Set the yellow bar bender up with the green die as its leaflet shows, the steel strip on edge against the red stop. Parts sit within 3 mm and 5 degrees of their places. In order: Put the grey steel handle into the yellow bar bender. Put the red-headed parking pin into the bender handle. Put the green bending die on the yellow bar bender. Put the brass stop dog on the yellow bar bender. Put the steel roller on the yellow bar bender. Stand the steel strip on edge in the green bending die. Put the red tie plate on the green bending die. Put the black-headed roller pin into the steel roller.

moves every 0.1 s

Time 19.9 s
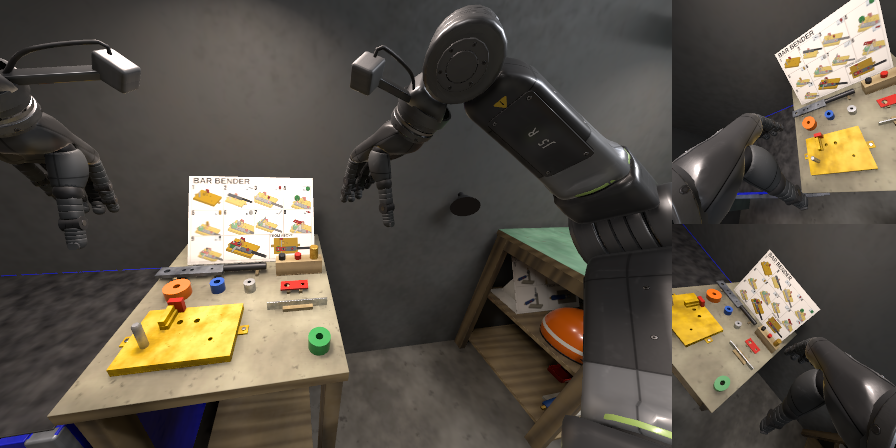C525 R516533339500600500451500587096t515488623i521606624m504606625r487607622l472604602e594526310 L422536319500600500549500413096t515512623i521394624m504394625r487393622l472396602e395521236 E470518

R500499498 L500499498
B501503498
B505511493
B510521486
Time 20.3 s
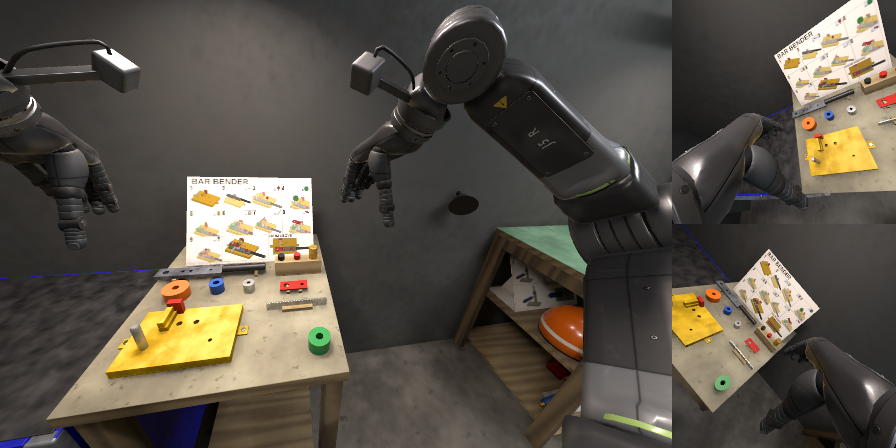C525 R515533339499600500451500587096t515488623i521606624m504606625r487607622l472604602e593526311 L422536318499600500549500413096t515512623i521394624m504394625r487393622l472396602e395521236 E470518

B515532478
B519541472
B523549467
B526554464
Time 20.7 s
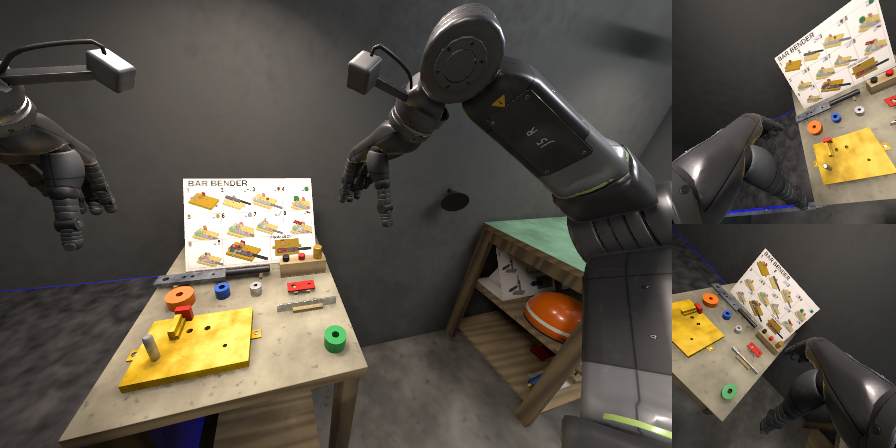C525 R515533339500600500451500587096t515488623i521606624m504606625r487607622l472604602e593525310 L421536318500600500549500413096t515512623i521394624m504394625r487393622l472396602e394522236 E470518

B529558461
B529559459
B529558460
B528557461
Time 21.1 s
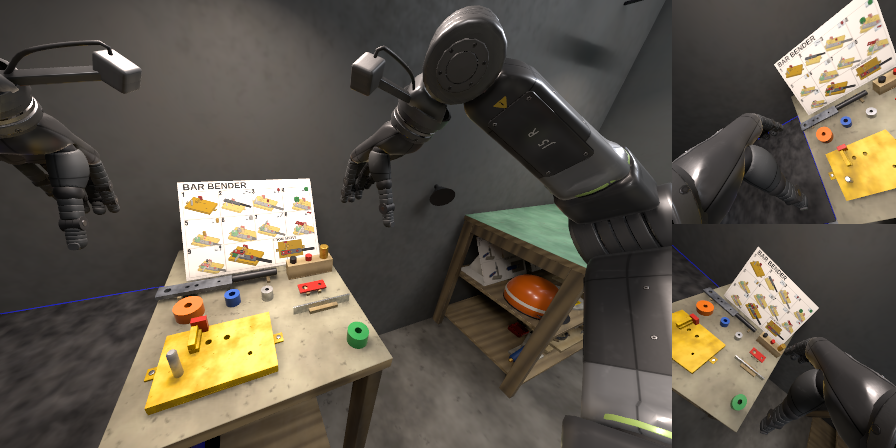C525 R516533339500600500451500587096t515488623i521606624m504606625r487607622l472604602e597526312 L422536319500600500549500413096t515512623i521394624m504394625r487393622l472396602e399521235 E470518

B526553464
L500499499 B522547468
B519540473
B514529480
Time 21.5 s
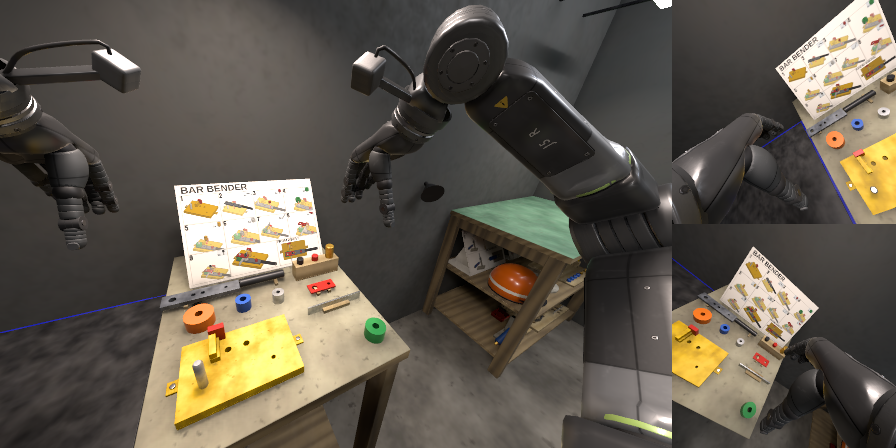C525 R516533339500600500451500587096t515488623i521606624m504606625r487607622l472604602e596526310 L422537319500600500549500413096t515512623i521394624m504394625r487393622l472396602e397521237 E470518

R504499500 B510520486
B504509493
hold
hold
